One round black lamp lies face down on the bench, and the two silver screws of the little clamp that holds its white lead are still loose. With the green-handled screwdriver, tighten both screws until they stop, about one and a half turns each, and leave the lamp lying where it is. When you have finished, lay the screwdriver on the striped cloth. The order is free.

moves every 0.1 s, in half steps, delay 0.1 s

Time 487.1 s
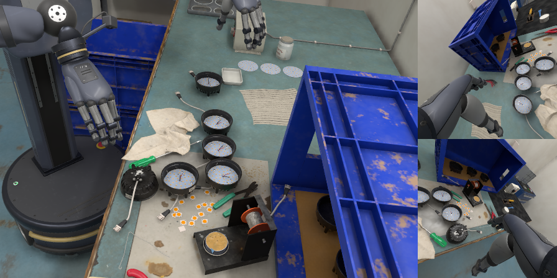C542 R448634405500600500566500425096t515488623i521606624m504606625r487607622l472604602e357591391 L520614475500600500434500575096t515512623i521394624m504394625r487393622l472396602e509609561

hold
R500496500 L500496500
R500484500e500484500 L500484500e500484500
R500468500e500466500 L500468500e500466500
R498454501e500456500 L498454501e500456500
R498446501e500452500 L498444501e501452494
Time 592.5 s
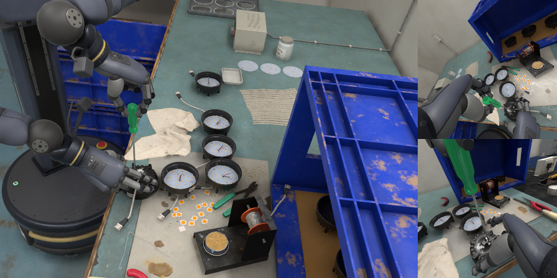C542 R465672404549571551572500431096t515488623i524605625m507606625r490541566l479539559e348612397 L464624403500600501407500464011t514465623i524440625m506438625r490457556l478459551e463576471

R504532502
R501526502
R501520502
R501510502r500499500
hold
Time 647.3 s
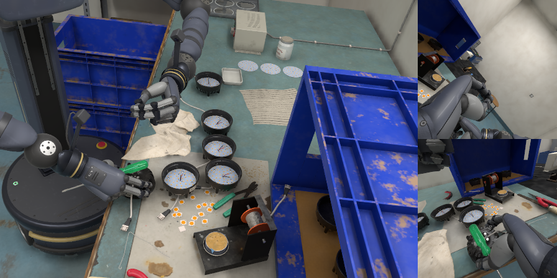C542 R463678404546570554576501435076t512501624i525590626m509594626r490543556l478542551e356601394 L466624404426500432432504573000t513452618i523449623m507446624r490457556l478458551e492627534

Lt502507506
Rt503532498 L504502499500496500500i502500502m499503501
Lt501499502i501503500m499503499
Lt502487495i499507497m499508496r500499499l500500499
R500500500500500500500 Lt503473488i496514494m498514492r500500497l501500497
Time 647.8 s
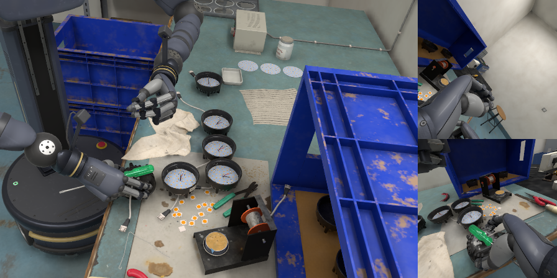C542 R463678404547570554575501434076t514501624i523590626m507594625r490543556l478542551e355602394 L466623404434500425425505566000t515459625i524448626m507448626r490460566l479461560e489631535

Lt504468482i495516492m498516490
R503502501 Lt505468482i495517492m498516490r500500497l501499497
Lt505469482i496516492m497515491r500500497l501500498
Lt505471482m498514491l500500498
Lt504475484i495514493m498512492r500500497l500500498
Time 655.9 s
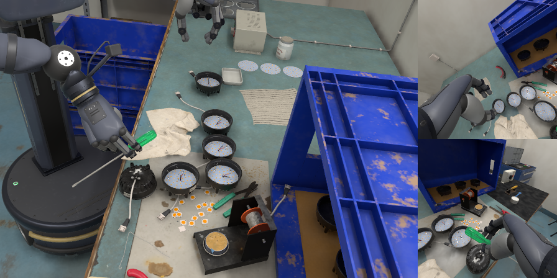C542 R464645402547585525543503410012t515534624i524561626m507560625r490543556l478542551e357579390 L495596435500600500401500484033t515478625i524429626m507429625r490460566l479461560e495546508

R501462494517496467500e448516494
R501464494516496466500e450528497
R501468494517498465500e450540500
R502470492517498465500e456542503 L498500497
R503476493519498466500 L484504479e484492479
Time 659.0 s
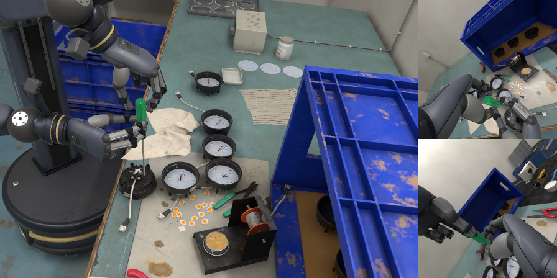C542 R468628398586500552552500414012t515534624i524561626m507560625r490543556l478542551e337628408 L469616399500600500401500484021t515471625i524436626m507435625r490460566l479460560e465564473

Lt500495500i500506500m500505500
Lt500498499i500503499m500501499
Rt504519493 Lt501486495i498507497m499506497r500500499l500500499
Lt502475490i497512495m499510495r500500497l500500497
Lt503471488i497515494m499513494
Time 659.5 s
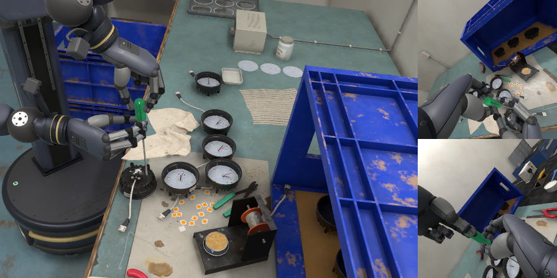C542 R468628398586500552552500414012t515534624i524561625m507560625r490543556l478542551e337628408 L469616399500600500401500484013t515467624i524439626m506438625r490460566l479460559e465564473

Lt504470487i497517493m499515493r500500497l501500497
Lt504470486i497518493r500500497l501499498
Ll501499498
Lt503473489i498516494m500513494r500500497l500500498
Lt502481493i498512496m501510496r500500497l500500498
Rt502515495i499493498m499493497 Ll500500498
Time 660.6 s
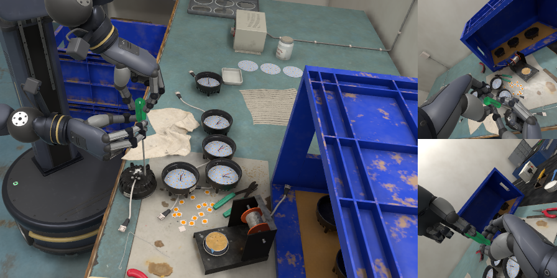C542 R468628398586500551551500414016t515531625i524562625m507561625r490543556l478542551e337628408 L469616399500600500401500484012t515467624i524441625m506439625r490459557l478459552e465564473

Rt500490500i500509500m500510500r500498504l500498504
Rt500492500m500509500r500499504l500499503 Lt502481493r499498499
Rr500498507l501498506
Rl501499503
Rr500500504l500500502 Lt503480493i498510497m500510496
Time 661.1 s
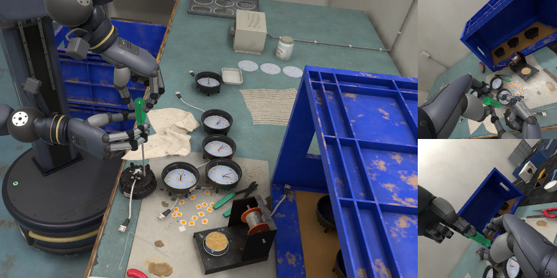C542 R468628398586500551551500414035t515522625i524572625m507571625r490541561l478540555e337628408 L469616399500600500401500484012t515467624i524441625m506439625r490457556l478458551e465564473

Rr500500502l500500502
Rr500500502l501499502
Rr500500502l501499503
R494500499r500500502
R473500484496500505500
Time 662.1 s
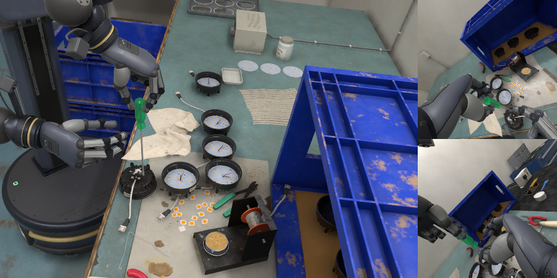C542 R456630390584516551552499415036t515521625i524572625m507573625r490541566l479539559e326614400 L469616399500600500401500484012t515466624i524441626m506438625r490457556l478458551e465564473

R472518475478498531500t500499500i500501500
R476520478478498531500t500499500i500501500m500501500 L501500497
R478522478478496531500m500501500 L501500497
R481522479476498533500t500498500i500501500m500501500 L501500497
R482522480476498533500i500501500 L501500497
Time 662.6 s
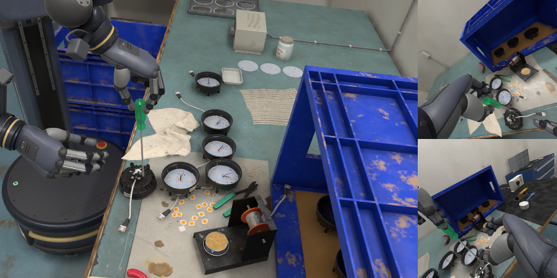C542 R448637383573551545555496416039t515520625i524574625m507574625r490541566l479539559e326584391 L469616398500600500401500484012t515466624i524441626m506438625r490457556l478458551e464564472

R485522484478498531500i500502500m500501500 L501500497
R486522483478498531500i500501500
R486524483476498533500t500499500i500501500m500502500e548428500 L502502499
R486524483476498533500e553436504 L502502499t503482494i497510496
R488526486479498533500t500498500i500501500e557444506 L502502499
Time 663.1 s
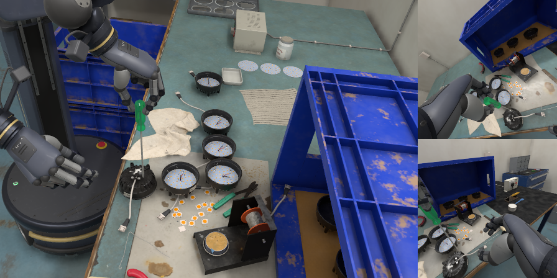C542 R443643378556576534557494418042t515519624i524575626m507575625r490541566l479539559e335567390 L469617397500600500401500484012t515466624i524441626m506438625r490457556l478458551e464564472

R490524488478498531500e558452508 L500502500
R491526489478498531500i500501500m500501500e556462509 L500504500
R492526491478498531500e554472510 L500504500501502502500t503480493i498511496
R495528492478498531500i500501500e549482509 L500502500
R497528495478498531500e550494508 L500502500500500500500
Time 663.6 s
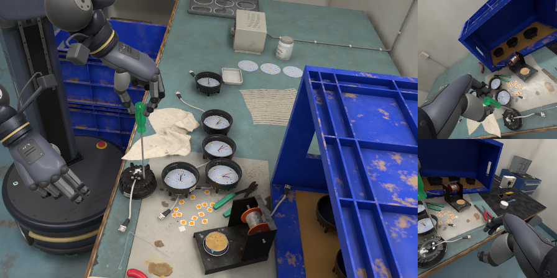C542 R439651373531594517560495420045t515517624i524576626m507577625r490541566l479539559e349556392 L469618397500600500401500485012t515467624i523440625m506439625r490457556l478458551e464565472

R498530497478498531500e552502506 L500502500
R502532499478498531500e549512506 L500502500
R504532499477498530500t500499500e548524504 L500502500
R505534504478498531500e545532504 L500504500
R509534506478498531500e545540504
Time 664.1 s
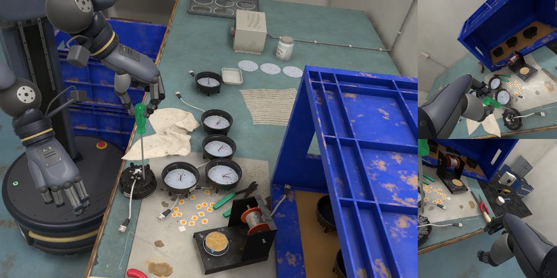C542 R438660371500600495563496422046t515517624i524577626m507577625r490541566l479539559e364559394 L469618397500600500401500485012t515467624i523441625m506439625r490457556l478458551e463566472

R510538508478498531500e547550505 L499502503
R510538508477498530500e549556509
R511538509477498530500e548562511
R512536511477498530500e546560515
R508530509482498524500e536556515 L500500500e501502502
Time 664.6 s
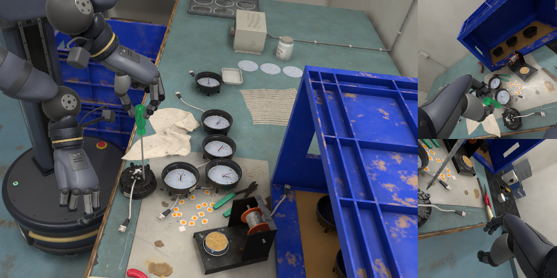C542 R440670373472593475565499424046t514516624i524577626m507577625r490541566l479539559e377574396 L469619397500600500401500485012t515467624i523441625m506439625r490457556l478458551e464566472

R506522506488498518500e525544510 L500500500e501508497
R504510502492500510500e512524507 Le500500500
R501504502
hold
hold
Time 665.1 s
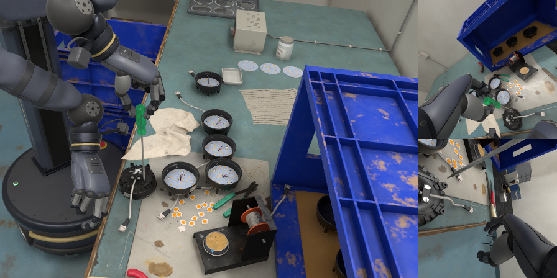C542 R440674374462586467565500424046t515516624i524577626m507577625r490541566l479539559e380580398 L469619397500600500401500485012t515467624i523441625m506439625r490457556l478458551e464566472

hold
hold
R497486499508498490500e468496485 L500500500500508500500
R496468501517498482500e438494471 L498500501500514500500e517504508
R494456502522498476500 L494500502503510501500
R496454505525498472500i500501500m500501500 L487502502e499512498
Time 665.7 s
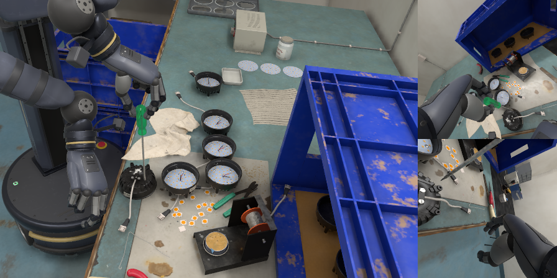C542 R440671374468590472566500425046t515516624i524577626m507577625r490541566l479539559e374579395 L469619397500600500401500490012t515467624i523441625m506439625r490457556l478458551e466566473

R502458511526496471500 L486504500503502501500e494514494
R510464515527496472500t500499500 L487504502504500502500
R515474519527498472500i500501500 L487502502504500502500
R519478521527498472500i500501500m500501500 L487504502504500502500
R520482523527496472500t501499500 L493502500503500501500
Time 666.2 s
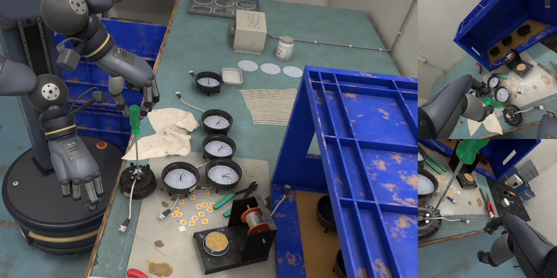C542 R443660378495600496568501427048t514515624i524578625m507578625r490541566l479539559e355576390 L465620398498600504400499492012t515467624i523441625m506439625r490457556l478458551e463569471

R521484525527496472500t501498500i500501500m500501500 L498500501
R525486527529498471500e472508497
R526486528529498471500i500502500m500501500
R526488528527498472500t500499500
R526492528527498472500m500502500
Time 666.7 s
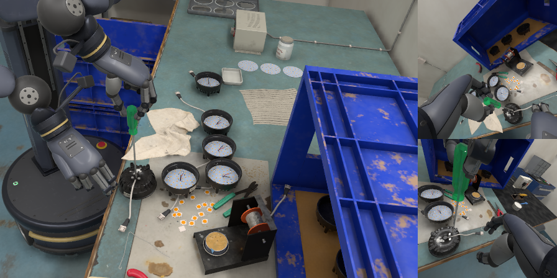C542 R451656386521595522570501429051t515514624i524580625m507579625r490541566l479539559e348580389 L465620398498600505400499492012t515467624i523441625m506439625r490457556l478458551e463569471

R527496530527498472500
R530500531526496471500t500499500i500501500
R532510534526496471500
R533524536527498472500
R532536534522498478500
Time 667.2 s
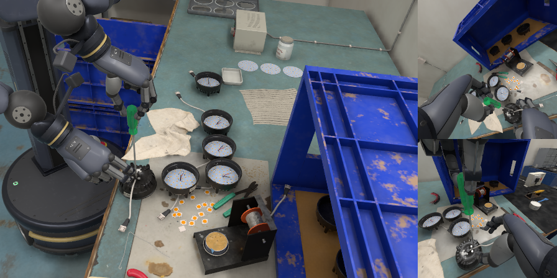C542 R458656394540581543572500431053t515513625i524581625m507581625r490541566l479539559e347587390 L465620398498600505400499492012t515467624i523441625m506439625r490457556l478458551e463569471

R525540527515498486500
R513526516
hold
R500500500
hold
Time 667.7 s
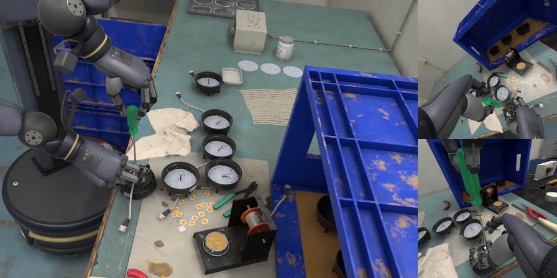C542 R464662400548570552573500432053t515513625i524581625m507581625r490541566l479539559e350595391 L465620398498600505400499492012t515467624i523441625m506439625r490457556l478458551e463569471

Rt500504500i500496500m499496500
R504500499t500512500i500488500m499488500 L500500500
R507500500t500505500i500495500m500495500
Rt500504500i500494500m500495500
Rt500503500i500494500m500495500
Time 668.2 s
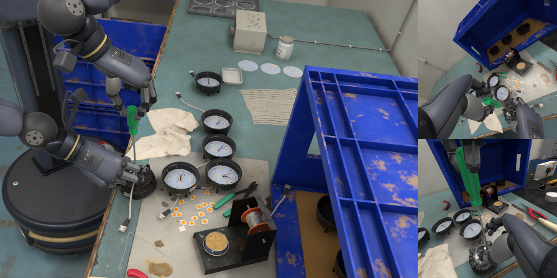C542 R465662400548570552573500432037t515520625i524573626m506573625r490541566l479539559e351595391 L465620398498600505400499492012t515467624i523441625m506439625r490457556l478458551e463569471

Ri500494500m500495500
Rt500505500i500494500m500495500 Lm500510495
Rt500505500i500494500m500495500
Rt500505500i500494500m500495500
Rt500505500i500494500m500495500
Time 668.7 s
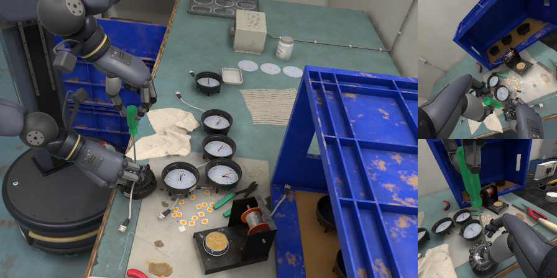C542 R465662400548571552573500432027t515524625i524566626m506567625r490541566l479539559e351595391 L465620398498600505400499492012t515467624i523441625m506439625r490457556l478458551e463569471

Rt500505500i500494500m500495500
Rt500505500i500494500m500495500
Rt500505500i500494500m500495500
Rt500506500i499493500m500494500
Rt500506500i499494500m500494500
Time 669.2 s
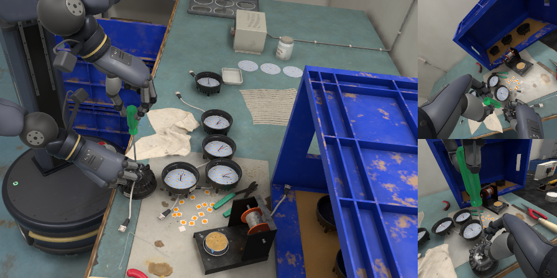C542 R465662400548571552573500432010t515532625i524556626m506559626r490541566l479539559e351595391 L465620398498600505400499492012t515467624i523441625m507439625r490457556l478458551e463569471

Rt500506500m500494500
Rt500506500i500497499m500495500
hold
Rt500505498i499495498m500498498r500500499
Rt500509496i498493498m500497497r500500497l500501498
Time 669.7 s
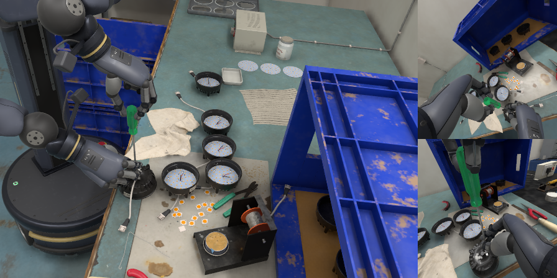C542 R465662400548571552573500432000t516538625i524552626m506552626r490541566l479539559e351595391 L465620398498600505400499492012t515467624i523441625m507439625r490457556l478458551e463569471

Rt501510496i498492498m500496497l501500497
Rt501511496r500500497
Rr500500497l501500497
R500498500t501512496
Rr500500497l500500498
Rr500500497l500500498
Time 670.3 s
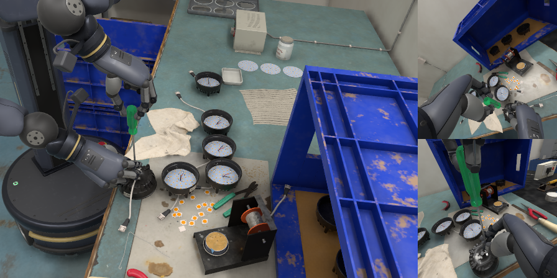C542 R465662400548571552573500432000t515539624i524550626m507551624r490541561l479539555e351595391 L465620398498600505400499492012t515467624i523441625m507439625r490457556l478458551e463569471

R498496501l500500498
Ri498493497r500501497l500501498
hold
Lt503479492i498512495
Rr499501499l500501499
R503500501 L501502502m499510496
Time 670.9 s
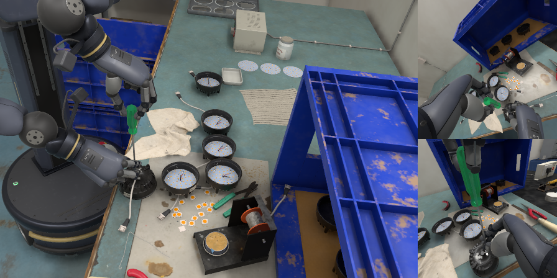C542 R465662400548571552573500432000t515539624i524550625m507551624r490541557l479540552e351595391 L465620398498600505400499492012t515467624i524441625m507439624r490457556l478458551e463569471

R505502504 L505506504i498511496
R506504506r500501499l500501499 L507508507
R505506504 L506508506t503478491i498512495m500511495
R504506502 L504510502t503475490i497514495m500513494
R500506500 L500508500t503477491i498513495m500511495
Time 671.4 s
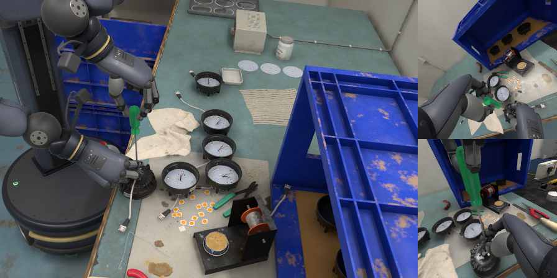C542 R466664401548571552573500432000t515539624i524549625m507551624r490543556l478542551e352597392 L466622399498600505400499492011t515466624i524441625m506439625r490457556l478458551e465570472

L498506501t503478492
R500502500 Lt504475490i497514495m499513495
L501504502t503478492i497511496m499511495
R500500500 Lt504475490i497513495m499512494
R500500500t502513496m499497499 L500504500t503479492i498511495m500510495l500500499
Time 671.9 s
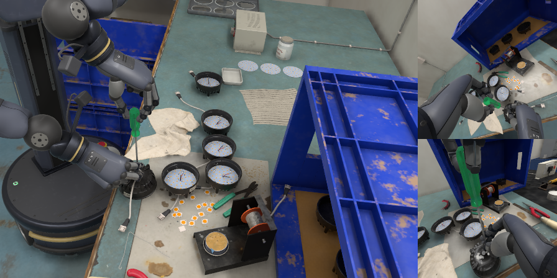C542 R466665401548571552573500432000t515539624i524549625m507551624r490543556l478542551e352598392 L466623399498600505400499492011t515466624i524441625m506439625r490457556l478458551e465570472

R498500501 Lt504476491i497513495m500512495
R498502501 Lt504474489i497513494m499513494
L500504500t504471488i497515494m499514494
R500504500 L500506500
hold
